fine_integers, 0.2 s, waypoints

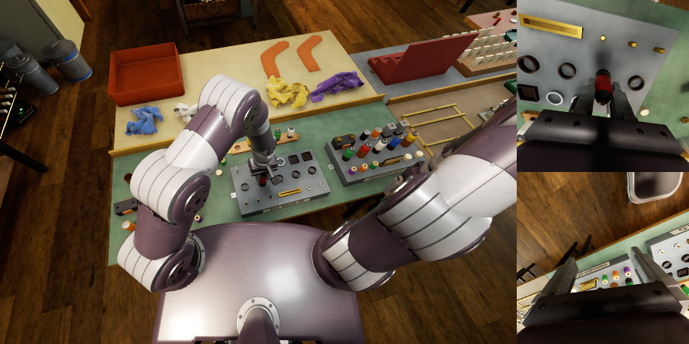R 263 -455 238, 1 -1 -100, 0 100 -1, 94. L 379 -17 109, 0 0 -100, -27 96 0, 29. Base. Head 0 62. Camera 6 -2 859, 47 0 -88, 0 -100 0
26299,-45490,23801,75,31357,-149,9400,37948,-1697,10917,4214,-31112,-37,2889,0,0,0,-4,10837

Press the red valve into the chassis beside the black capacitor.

26208,-45475,23826,75,31364,-141,9400,37835,-1670,9789,4217,-31101,-8,1935,-3,-5,-1,-19,10835
